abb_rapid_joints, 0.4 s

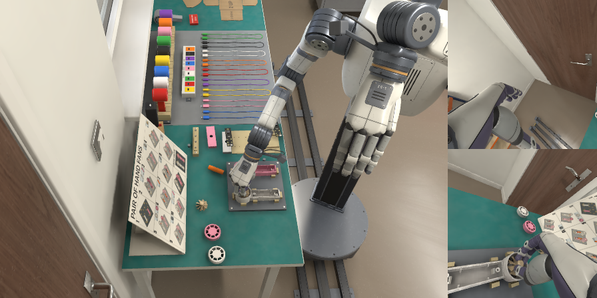R joints -26 16 6 112 9 -50 13, 367 -324 66, 0 0 -100, 99 -17 0, 6, tips 16 36 124, 24 57 125, 6 58 125, -11 43 56, -22 42 50. L joints 126 -3 -83 50 -95 95 -128, 597 -68 758, 0 0 -100, -100 0 0, 96, tips 15 12 123, 21 -106 124, 4 -106 125, -13 -107 122, -28 -104 102. Torso joints 862. Base. Camera 1110 -102 1342, -55 -23 -80, -41 91 2
T_ROB_R: MoveAbsJ [-26.3,15.7,5.9,111.8,8.8,-49.8,13.4], vmax, fine, tool0;
T_ROB_R: g_MoveTo 6.0;
T_ROB_R: Set_thumb [16.2,36.4,124.1];
T_ROB_R: Set_index [23.7,56.5,124.8];
T_ROB_R: Set_middle [6.4,58.3,125.1];
T_ROB_R: Set_ring [-10.5,43.1,55.7];
T_ROB_R: Set_little [-21.9,41.9,50.5];
T_ROB_L: MoveAbsJ [126.4,-3.0,-82.9,49.7,-95.1,95.1,-127.6], vmax, fine, tool0;
T_ROB_L: g_MoveTo 96.0;
T_ROB_L: Set_thumb [15.0,12.0,123.1];
T_ROB_L: Set_index [21.1,-105.7,124.2];
T_ROB_L: Set_middle [4.0,-106.2,125.3];
T_ROB_L: Set_ring [-12.6,-106.9,121.5];
T_ROB_L: Set_little [-28.2,-104.4,102.2];
Set_torso [861.6];
Set_base [0.0,0.0,0.0];

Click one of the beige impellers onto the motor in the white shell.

T_ROB_R: MoveAbsJ [-25.4,15.6,5.4,108.4,8.9,-47.6,13.0], vmax, fine, tool0;
T_ROB_R: g_MoveTo 0.0;
T_ROB_R: Set_thumb [16.2,55.6,117.0];
T_ROB_R: Set_index [21.8,48.2,121.8];
T_ROB_R: Set_middle [5.7,46.7,119.6];
T_ROB_R: Set_ring [-10.7,43.5,55.6];
T_ROB_R: Set_little [-21.2,41.1,51.1];
T_ROB_L: MoveAbsJ [126.2,-4.0,-83.1,47.7,-95.2,94.8,-128.5], vmax, fine, tool0;
Set_base [-0.1,-0.1,0.0];
